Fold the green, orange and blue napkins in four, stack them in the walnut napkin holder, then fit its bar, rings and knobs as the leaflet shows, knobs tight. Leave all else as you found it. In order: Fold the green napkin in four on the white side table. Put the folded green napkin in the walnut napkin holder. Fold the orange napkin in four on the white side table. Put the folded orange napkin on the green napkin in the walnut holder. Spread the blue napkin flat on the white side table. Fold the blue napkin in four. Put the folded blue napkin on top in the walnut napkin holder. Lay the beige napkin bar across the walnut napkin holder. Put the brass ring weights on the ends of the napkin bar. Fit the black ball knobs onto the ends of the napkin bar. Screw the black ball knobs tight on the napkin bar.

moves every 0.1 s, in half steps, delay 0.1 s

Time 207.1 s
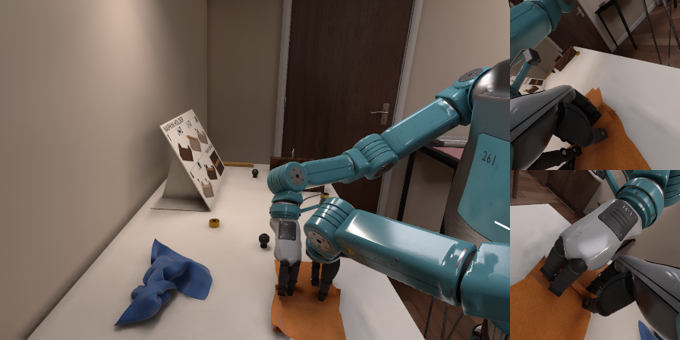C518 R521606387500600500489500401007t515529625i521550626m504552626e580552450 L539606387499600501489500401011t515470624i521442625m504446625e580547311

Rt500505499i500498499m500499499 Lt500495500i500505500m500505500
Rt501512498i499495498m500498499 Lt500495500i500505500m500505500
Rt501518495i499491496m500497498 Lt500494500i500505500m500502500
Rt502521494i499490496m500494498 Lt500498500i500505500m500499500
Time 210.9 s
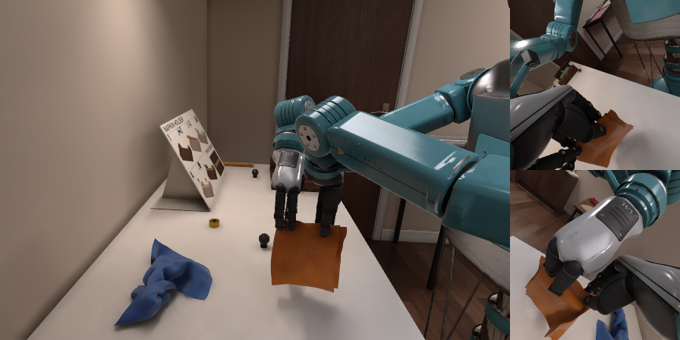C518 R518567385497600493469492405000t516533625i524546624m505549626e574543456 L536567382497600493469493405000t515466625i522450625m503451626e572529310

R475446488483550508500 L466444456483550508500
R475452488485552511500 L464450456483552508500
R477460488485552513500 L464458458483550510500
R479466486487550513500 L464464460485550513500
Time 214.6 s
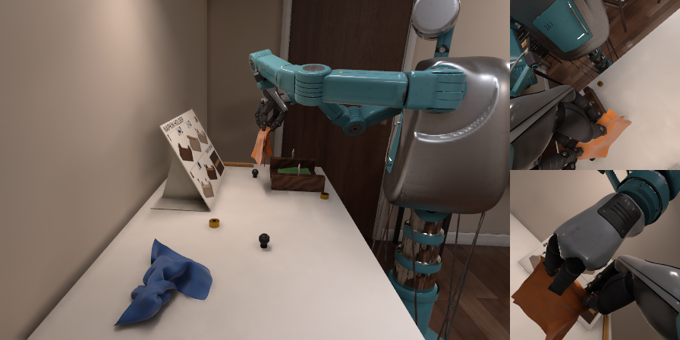C518 R511549547465594498406465495000t516533625i524546624m505549626e604548578 L516550529466594498406466495000t516465625i522450625m503451627e540509468

B509463475
R500500498 B508470480
L500498496 B506478485
B504486491
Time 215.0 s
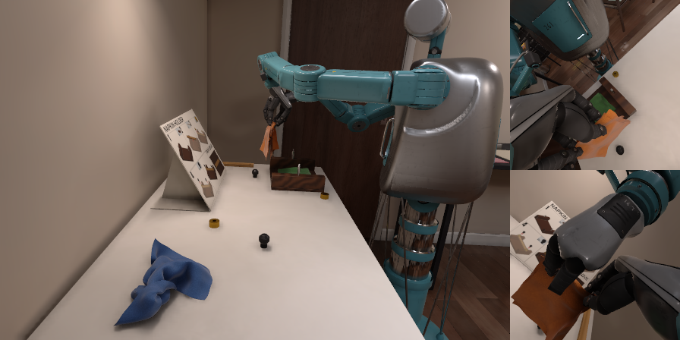C518 R519549573465594500406465502000t516533625i524546624m505549626e615548599 L522550555466594500406466502000t516465625i522450625m503451627e542509494

hold
hold
hold
hold
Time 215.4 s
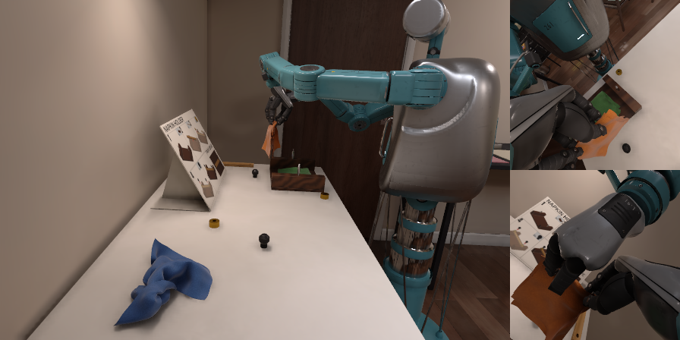C518 R520549576465594501406465503000t516533625i524546624m505549626e617548603 L523550558466594501406466503000t516465625i522450625m503451627e542509499

hold
hold
hold
R500500500 L500500500
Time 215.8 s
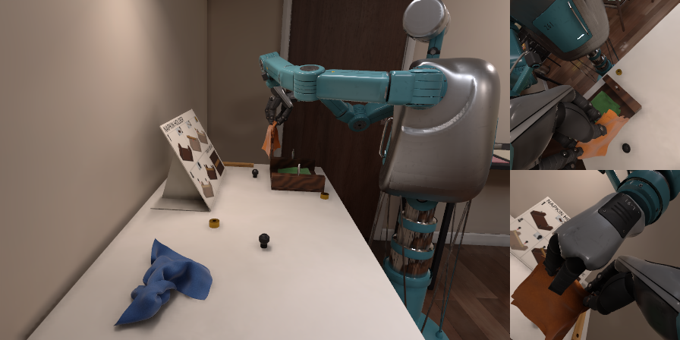C518 R520549576465594501406465503000t516533625i524546624m505549626e617548603 L523550558466594501406466503000t516465625i522450625m503451627e542509499

hold
R498510502 L498510502
R496522504 L496520502
R495540506 L496538504
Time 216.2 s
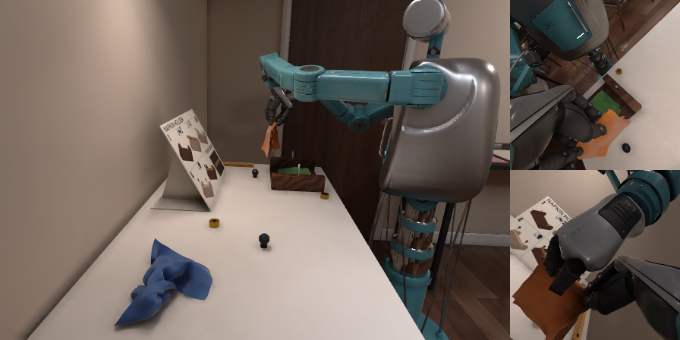C518 R520551576465594501406465503000t515533625i524546624m505549626e617548603 L523551558466594501406466503000t516465625i522450625m503451627e543509500

R495556508 L495554506
R499568506500498500500 L500568504
R506572505 L506570503
R522564502 L522562500
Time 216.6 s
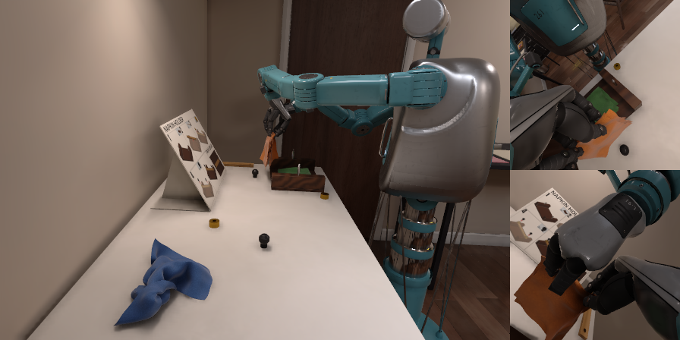C518 R519563577465594500406465502000t515533625i524546624m505549626e621552602 L523563559466594501406466503000t516465625i522450625m503451627e543515500

R540550502 L540550500
R560534500 L559536498500498502500
R572526499 L573528497e495524471
R576528499500500502500 L577528497502500502500
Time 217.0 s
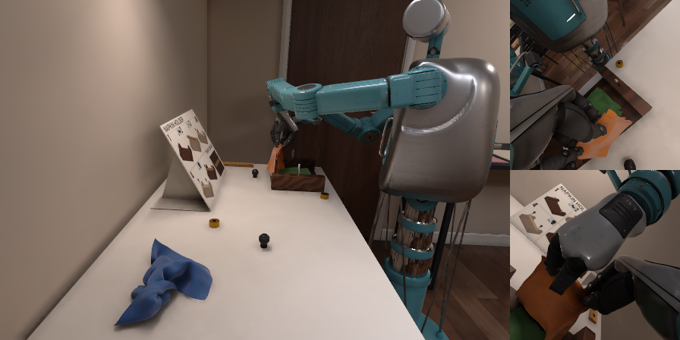C518 R529573577465594500406465502000t515533625i524546624m505549626e629561604 L532573559465594500406465502000t516465625i522450625m503451627e543523497

R576534499 L577532497
R572540499 L575540497500500500500
R568546501502500500500e571526515 L570546499
R562554500e571524511 L562554498500500500500
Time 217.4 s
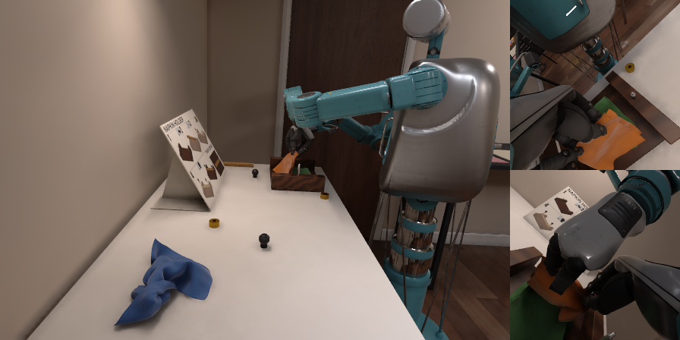C518 R545580577464593501407464502000t515533625i524546624m505549626e644569607 L548580559464593501407464502000t516465625i522450625m503451627e543528493

R554562501500500502500e568522505 L554560499
R542562500 L544560498500500502500
R532556501 L534556497
R520542500 L522544498
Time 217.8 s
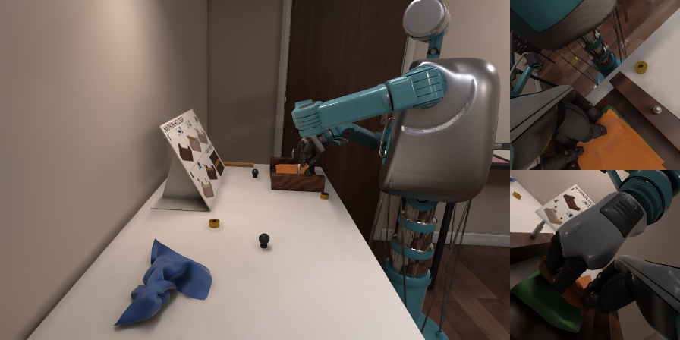C518 R555593577463593501407463502000t515533625i524546624m505549626e658574608 L558592559463593501407463502000t516465625i522450625m503450627e545535493

R512530501 L512530499
R506516501 L506514499
hold
hold
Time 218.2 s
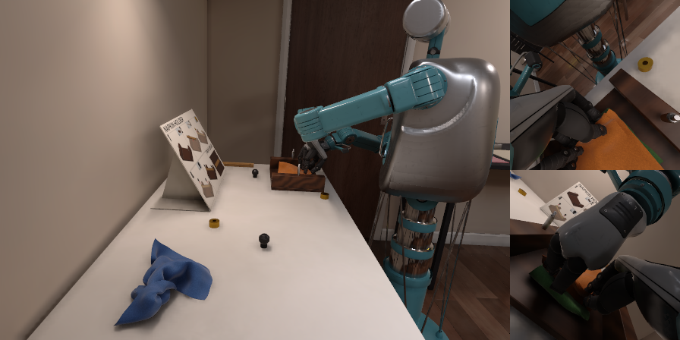C518 R558598577463593501407463502000t515533625i524546624m505549626e663575607 L561598559463593501407463502000t516465625i522450625m503450627e547539493

hold
Rt501518494i496492496m499495497 L500500500t501481494i498509496m501507496
Rt500509497i497502500m499504499 Lt500492497i499499499m501497498
R500500502t500497499i497516501m499516500 Lt500505499i500486501m501487500
Rt500491500i498521502m500518500 Lt500511499i500482500m501484499
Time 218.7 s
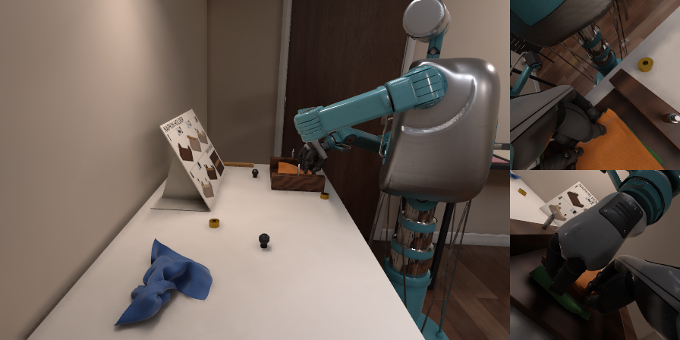C518 R558598577463593501407463502002t515535624i523550625m504554625e663575607 L561598559463593501407463502002t516463624i521446625m503446626e547539493

Rt500488501i499520501m500518500 Lt499514500i500482500m501486499
Ri499513500m500509500 Lt499509500i500491499m500490499
Rt500497500i499505499 Li500497500
Rm500499500
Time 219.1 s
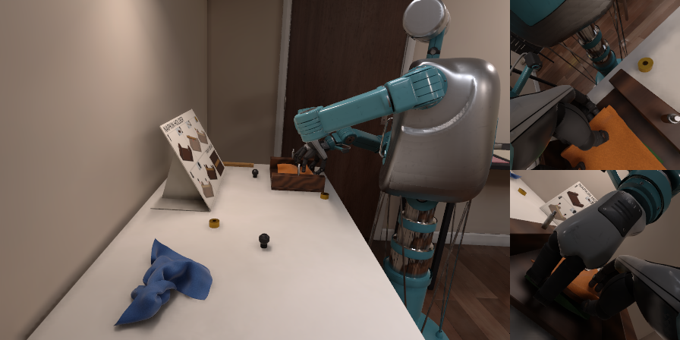C518 R558598577463593501407463502031t515524625i521569625m504570625e663575607 L561598559463593501407463502030t515476624i521430625m504431625e547539493

Rm500499500
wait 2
L500498500
R500498500
R500496500 L500496500
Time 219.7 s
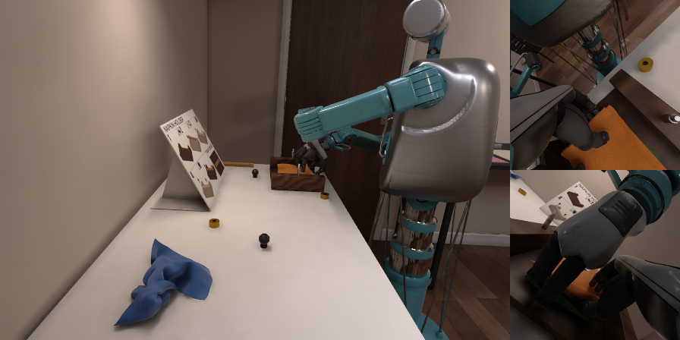C518 R558598577463593501407463502030t515524624i521570625m504569625e663575607 L561598559463593501407463502031t515476624i521430626m504430625e547539493

R500490500 L500490500
R500480500 L500480500
R498466500500500498500 L498466500500500498500
R492450501500500496500 L490450499500500496500
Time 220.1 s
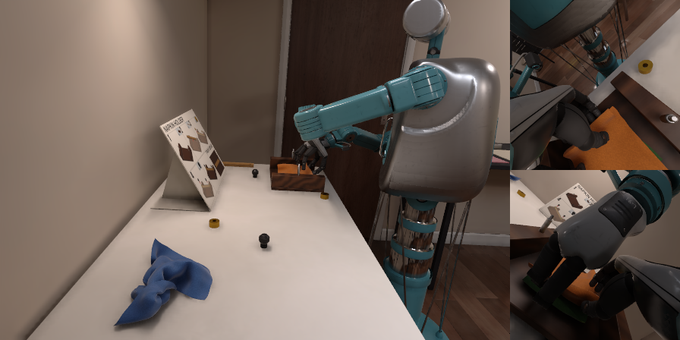C518 R558595577463593501407463502030t515524624i521570625m504569625e662575607 L561595559463593501407463502031t515476624i521430626m504430625e547538493

R484438500501500492500 L482438500501498492500
R476430502499500488500 L474432499501494488500
R477434506499502488500 L470436499501484488500e485466490
R485446511499504488500 L470446497503472490500
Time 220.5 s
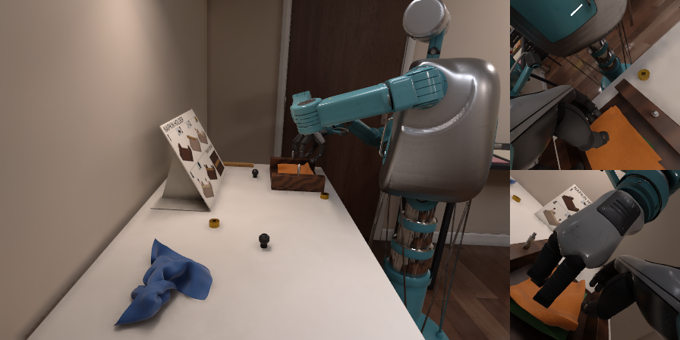C518 R554581577469595501405469502030t515524624i521570625m504569625e653571609 L557581559469595501405469499031t515476624i521430626m504430625e544533492

R497462514499506488500 L474460495505458492500
R508476521499508490500 L481476492509446495500
R514484523499510492500 L485488490511438495500
R518488524499510492500 L485490492511434495500
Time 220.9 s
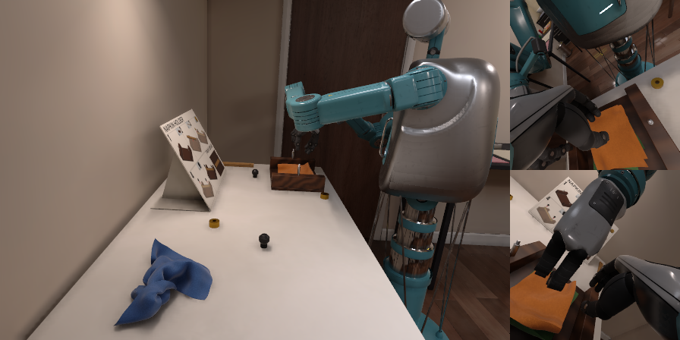C518 R554574581477597501403477507030t515524624i521570625m504569625e645567611 L552574557475597496409475466031t515476624i521430626m504430625e541530486

R518490524499510492500 L485490492508432497500
R518492524499510492500 L485490490508432497500
R518492524499510494500e502490516 L485492490510434497500
R518492524499508494500e504490517 L485494490510434497500
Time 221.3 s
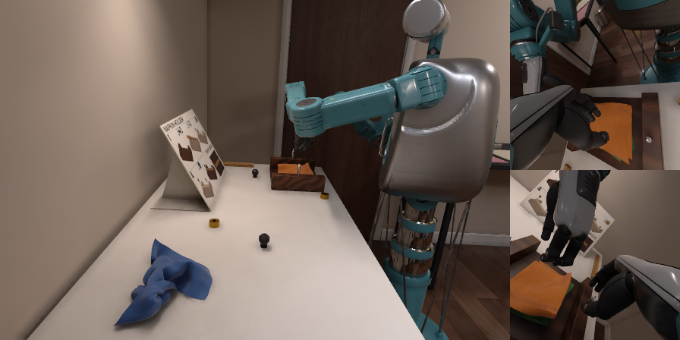C518 R558572586482598501403482515030t515524624i521570625m504569625e645566612 L549572555481598491437481425031t515476624i521430626m504430625e540531475

R518494526499508492500 L485494490511434495500
R518496526499510492500 L485496490511434495500
R518498524499510492500 L485498490508434497500
R518500524499510492500 L485500490508432497500
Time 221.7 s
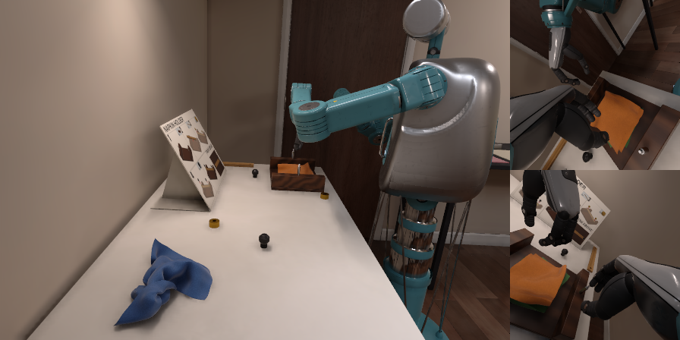C518 R563571591488599501403488522030t515524624i521570625m504569625e646565615 L546571553488599491480488403031t515476624i521430626m504430625e541533465

R518502524499510492500 L483502490511432495500
R518502524499510492500 L485504488511434495500
R518502524499508492500 L485502488508434497500e505510488
R520502526499508492500 L485502490508432497500e504510498
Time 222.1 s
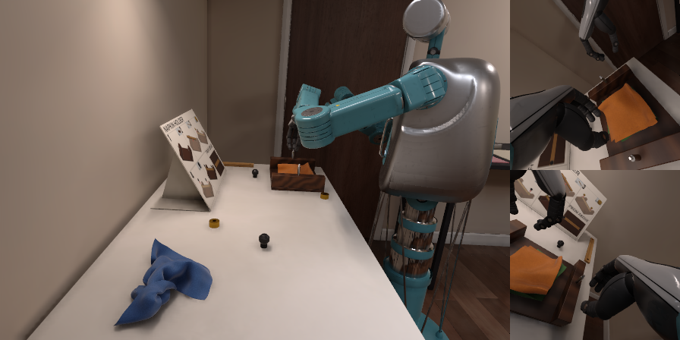C518 R567571596493600501404494529030t515524624i521570625m504569625e648564617 L543571551495600494528495404031t515476624i521430626m504430625e543536460

R518502524499510492500 L487502491508436497500
R516502520499508494500 L489502491508444497500
R511500515500506496500 L491500493506456499500
R509500511500504496500 L492502495504468498500
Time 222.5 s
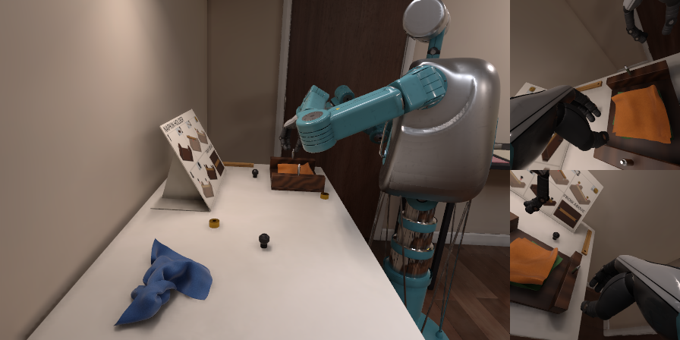C518 R571572601499600500406499535030t515524624i521570625m504569625e650563619 L540571549499600499569500428031t515476624i521430626m504430625e544539461

R505500507 L496502498502482500500
R502500504500502498500 L498500500502492500500
hold
R498500500500500500500 L500500500
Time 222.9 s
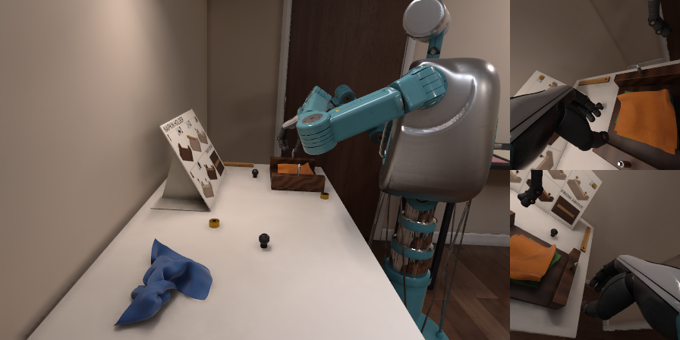C518 R572571602500600500407500536030t515524624i521570625m504569625e650563619 L539572549500600501576501434031t515476624i521430626m504430625e544540462

hold
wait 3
R500500498
hold
R500500498
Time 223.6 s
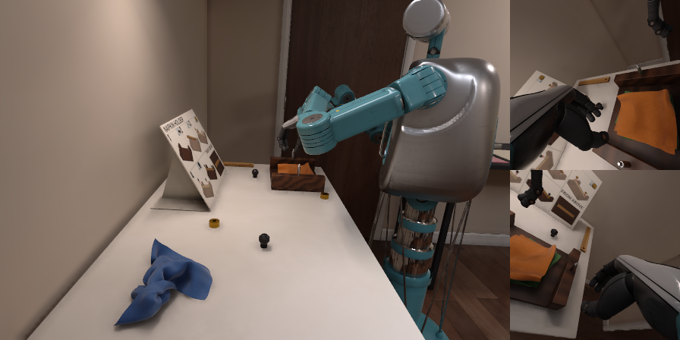C518 R571571602500600500407500536030t515524624i521570625m504569625e650563619 L539572549500600501575501434031t515476624i521430626m504430625e544540462

hold
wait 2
B500504504
B501512510
B503522518
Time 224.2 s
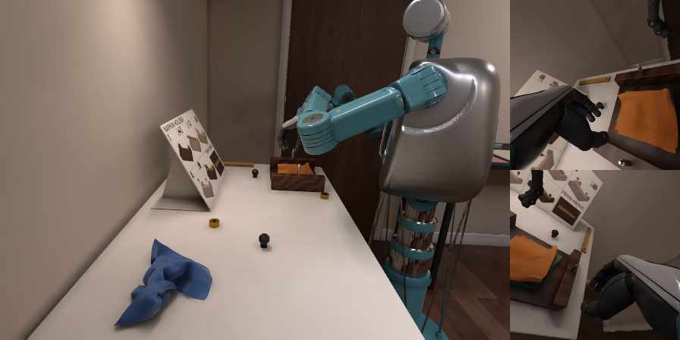C518 R570572601500600500406500535030t515524624i521570625m504569625e649563618 L538572547500600500576500435031t515476624i521430626m504430625e544540461

B504531526
B504538534
B504545540
B504552546
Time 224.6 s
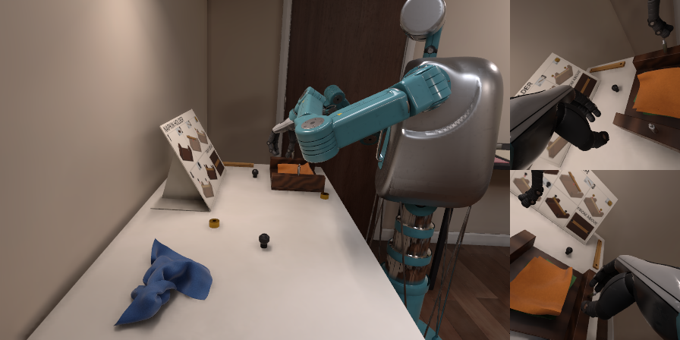C518 R554572581500600500404500527030t515524624i521570625m504569625e633563607 L527572525500600500581500442031t515476624i521430626m504430625e541540442

B504558550
B505562554
B505564557
B505566559
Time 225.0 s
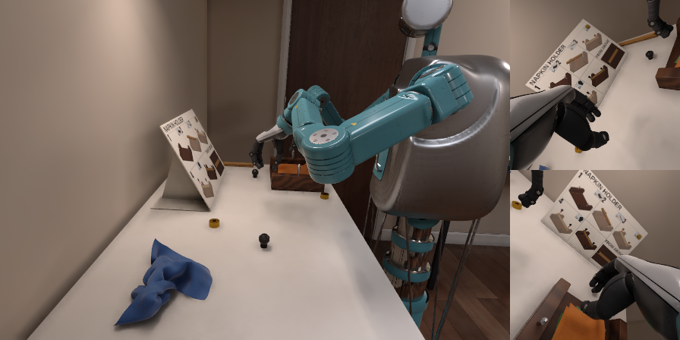C518 R530572542500600500401500511030t515524624i521570625m504569625e605563582 L512572482500600501590501456031t515476624i521430626m504430625e539540405

B505567559
B505567558
B504565557
B504562555
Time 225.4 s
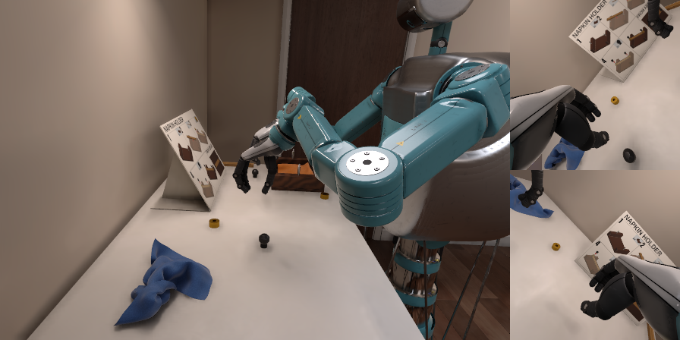C518 R511572494500600500400500493030t515524624i521570625m504569625e577563547 L504572432500600501596500473031t515476624i521430626m504430625e545540361

B505558551
B505552546
B504546540
B503539534
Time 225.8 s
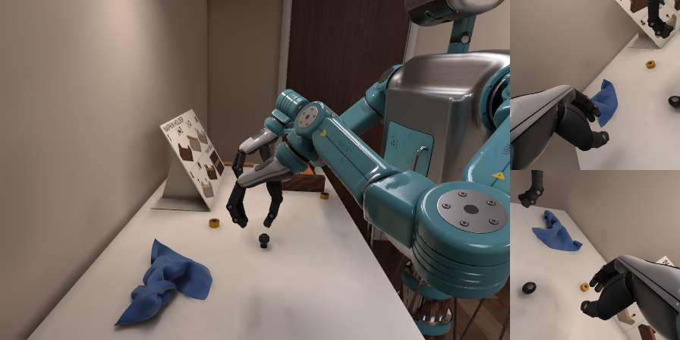C518 R501572447500600500403500476030t515524624i521570625m504569625e556563506 L505572385500600501599500489031t515476624i521430626m504430625e559540316

B503531527
B503522520
B502513512
hold
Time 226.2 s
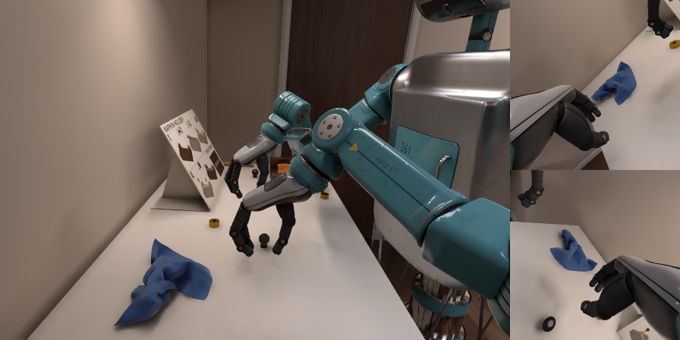C518 R500571429500600500404500470030t515524624i521570625m504569625e551563492 L507572367499600501600501495031t515476624i521430626m504430625e565540304

hold
hold
L500500500
hold
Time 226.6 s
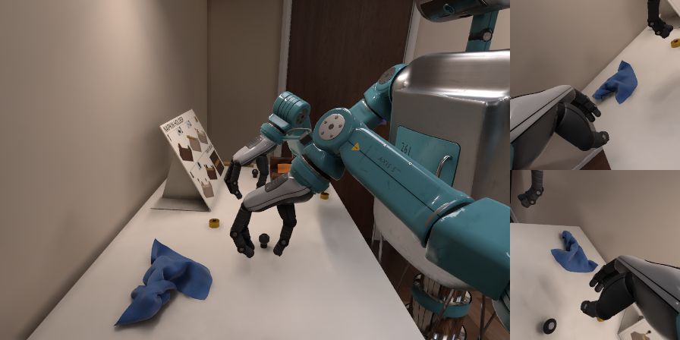C518 R500572429500600500405500470030t515524624i521570625m504569625e550563491 L507572368500600500600500495031t515476624i521430626m504430625e566540302

hold
hold
R490502497t500496500i500504500m500504500 L494502503500506500500t500503501i500496500m500496501
R478506494t500493500i500507500m500507500 L487506509500514500500
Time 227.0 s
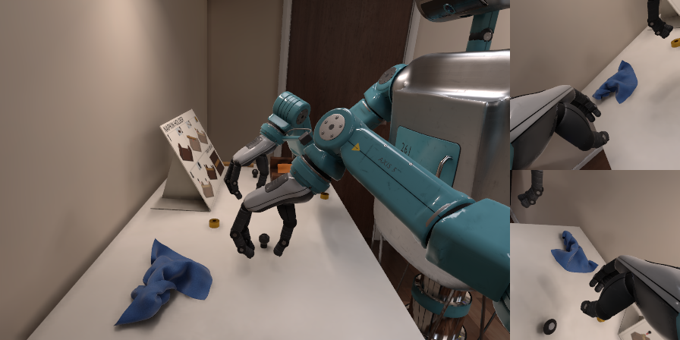C518 R499572429500600500405500470030t515524624i521570625m504569625e550563491 L507572367499600500600501495031t515476624i521430626m504430625e566540302

R463510490 L476510516500528500500m500497500
R449514485 L468514523500538500500
R435518482500498500500 L459518528500548500500
R426520479 L455520532500554500500
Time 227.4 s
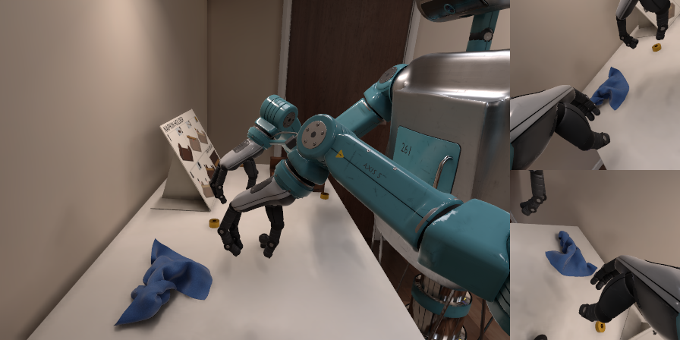C518 R489574426501600500405501470043t515518624i521576625m504576625e547561487 L501575372500600500595500468038t515479625i521427626m504427625e563540304

R422522478 L452522534500558500500
R422522478500498502500 L451522533502558500500
R422522478 L451524533502558500500
R422524478 L452524534500558502500
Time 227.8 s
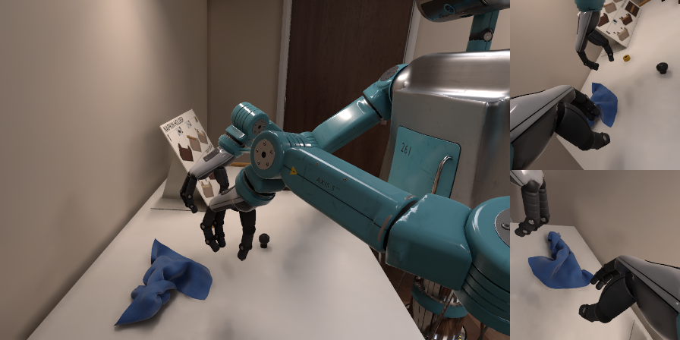C518 R472579421501600501405501469044t515518624i521577625m504576625e541557479 L490579379501600500573500431038t515479625i521427626m504427625e557538311

R422528478498498502500 L455526532500558502500
R426528479 L455528530500558502500
R435528482 L461528526500552502500
R445526485 L468526521500544502500
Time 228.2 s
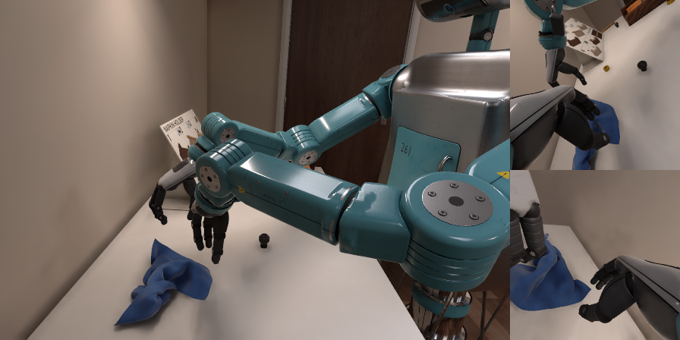C518 R456585417501600500405501468044t515518624i521577625m504576625e535550469 L481585386500600500539500408038t515479625i521427626m504427625e548537326

R461522488 L479520514500532500500
R477514492500498502500 L487514509500520500500
R490508497 L494508503500510502500
R496502500
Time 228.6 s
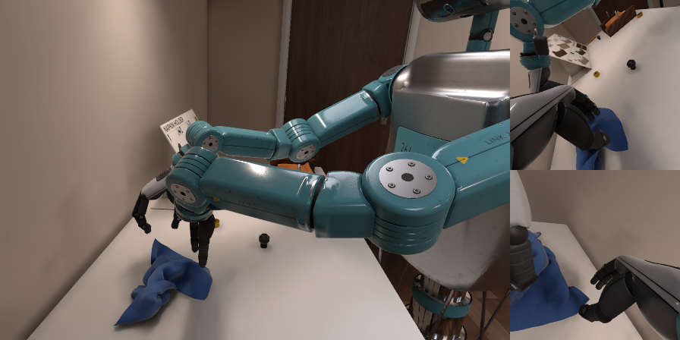C518 R450588416501600500406500467044t515518624i521577625m504576625e533546464 L478588388501600501523500403038t515479625i521427626m504427625e545536335

hold
R500500500
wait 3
R500500502
hold
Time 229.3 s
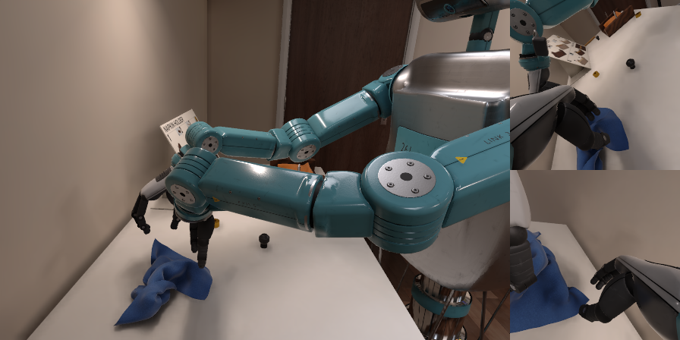C518 R450589416500600500406500467044t515518624i521577625m504576625e533546464 L478589388500600500523500403038t515479625i521427626m504427625e545536336

hold
hold
R500510500 L500510500
R500522500 L500520500
R502538500 L500538500498500500500
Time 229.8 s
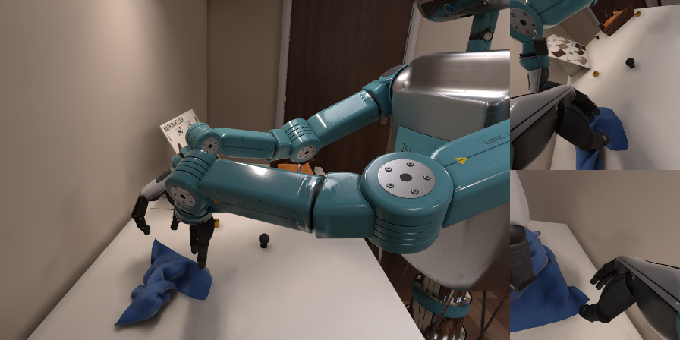C518 R450590416500600500406500467044t515518624i521577625m504576625e533546464 L478590388500600500523500403038t515479625i521427626m504427625e545536336

R500550500 L500550500
R500558500 L502558502
R500556498 L500556500
R500546500 L500546500
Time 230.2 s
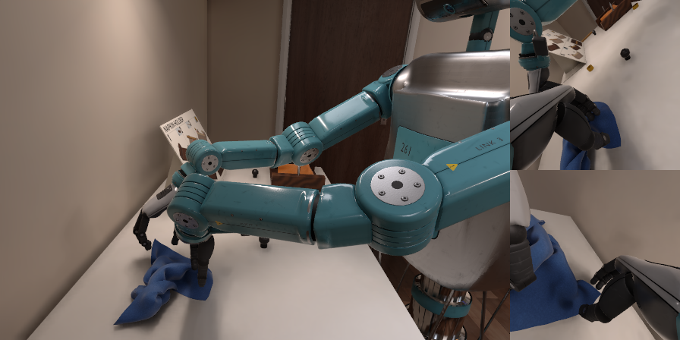C518 R450601416500600500406500467044t515518624i521577625m504576625e535548462 L478601388500600500523500403038t515479625i521427626m504427625e545540340

R500532500 L500532500
R500520500 L500520502
R500512500500500498500 L500512500
hold
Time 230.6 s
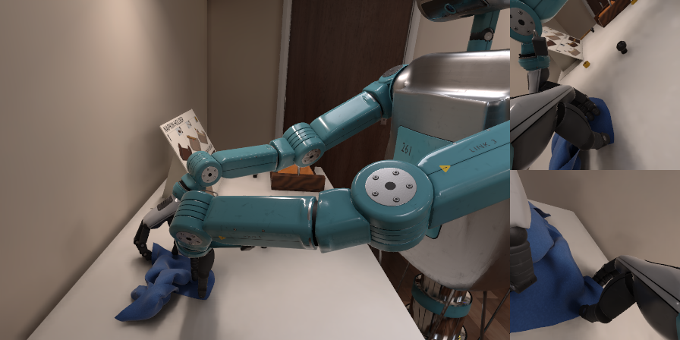C518 R450606416500600500406500467044t515517624i521577625m504576625e535548460 L478606389500600500523500403037t514479625i521427625m504427625e546541344

Lt501500499
hold
Lm501499500
Rm501501501
Rt501502501i501500501 Lt501501500
Rt500506500i500496500m500496500 Lt500496500i500504500m500504500
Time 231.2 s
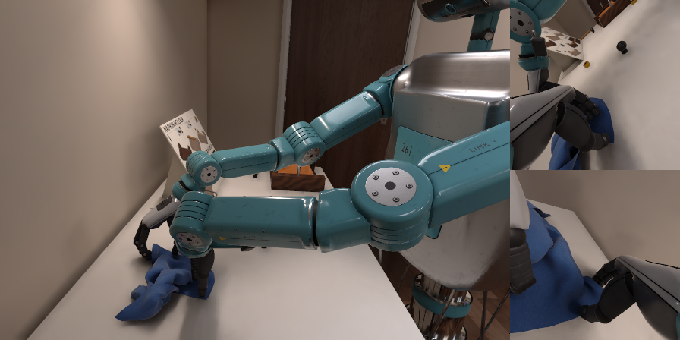C518 R450606416500600500406500467044t515517624i521576625m504575625e535548459 L478606389499600500523501403038t515480624i521427625m505427625e546541345

Rm500495500
Ri500495500 Li500504500
Rt501505500i500496500m500495500 Lt500497500i500504500m500504500
R502512502i500496500m500495500 Lt500497500i500504500m500504500
Rt501504500i500495500m500495500 Lm500504500
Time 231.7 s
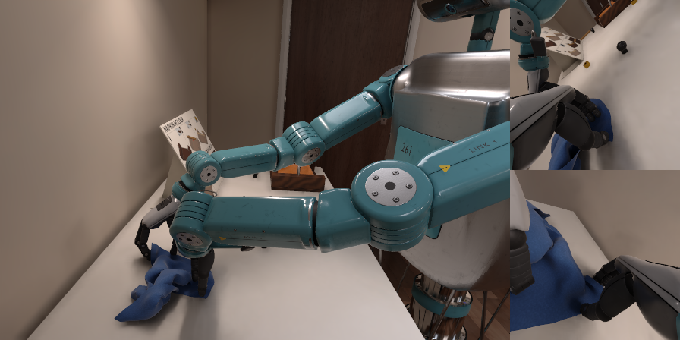C518 R450606416500600500406500467035t515521624i521573625m504570625e535548459 L478606389499600501523501403030t515476624i521431625m505431625e546541345

Rt500504500i500495500m500495500 Lt500497500i500504500m500504500
Rt501505500i500495500m500495500 Lt500497500i500504500m500504500
Ri500495500m500495500 Lt500497500m500504500
Rt500505500i500495500m500495500 Lt500496500i500504500m500504500
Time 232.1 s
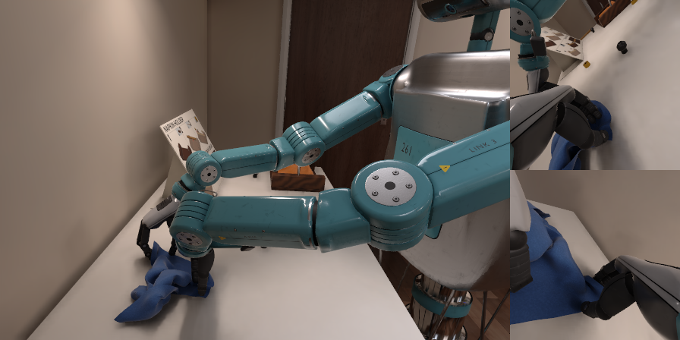C518 R450606415500600500406500467026t515524624i521568625m504563625e535548459 L478606389499600500523500403022t515473624i521437625m505436625e546541345

Rt500505500i500495500m500495500 Li500504500m500504500
Rt500505500i500494500m500495500 Lt500496500m500504500
Rt500505500i500494500m500495500 Lt500496500i500504500m500504500
Rt500505500i500494500m500495500 Lt500496500m500504500
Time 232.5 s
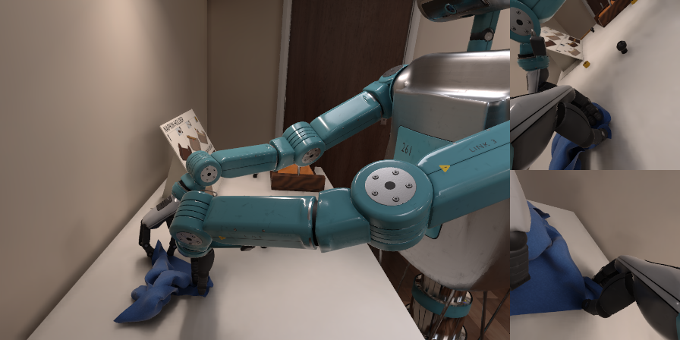C518 R450606415500600500406500467018t515528625i521564626m504558625e535548459 L478606389499600500523500403016t515471624i521440625m505440625e546541345

Rt500506500i500493500m500495500 Lt500496500i500504500m500504500
Rt500506500i500493500m500495500 Lt500495500i500504500m500504500
R502514504t500506500i500492499m500495500 Lt500495500i500504500m500504500
Rt500506500i500492499m500495500 Lt500495500i500504500m500504500
